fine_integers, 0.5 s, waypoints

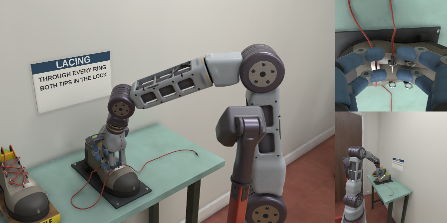R 669 358 101, 32 12 -94, 93 14 33, 15, tips 18 -15 130, 18 15 130, -18 15 131, -18 -15 131. Base. Camera -189 696 697, 76 -51 -41, -55 -84 2
66861,35809,10147,19011,22424,4514,1480,1846,-1539,13035,1842,1542,13038,-1842,1507,13055,-1842,-1468,13054,0,0,0

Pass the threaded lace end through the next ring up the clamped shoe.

67240,35829,9307,19341,22800,4633,1511,1838,-1571,13078,1842,1536,13028,-1842,1513,13099,-1842,-1457,13060,15,0,0
